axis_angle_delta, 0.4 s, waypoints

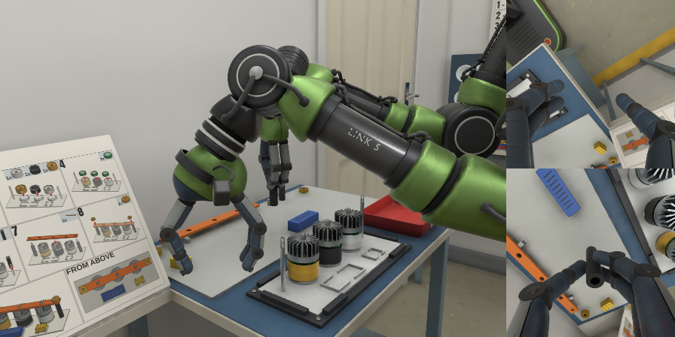R 533 43 138, 1 0 -100, -89 46 -1, 7, tips 0 -12 145, 12 11 146, -12 13 146. L 373 362 130, 0 -1 -100, 63 78 -1, 62, tips 0 40 145, 12 -39 146, -12 -39 146. Base. Camera 2 701 375, 64 -73 -24, -75 -66 -4

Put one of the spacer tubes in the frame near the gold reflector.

right position: -7.7 8.7 2.2; rotation: 0.01 0.03 1.00 7.7; gripper: 0.0; thumb: 0.0 0.7 -0.3; index: 0.0 -0.6 -0.2; middle: 0.0 -0.8 -0.3
left position: -0.3 6.6 -0.4; rotation: 0.05 0.00 1.00 13.8; gripper: 6.2; thumb: 0.0 0.0 0.0; index: 0.0 0.0 0.0; middle: 0.0 -0.1 0.0
base: 0.0 0.0 0.0
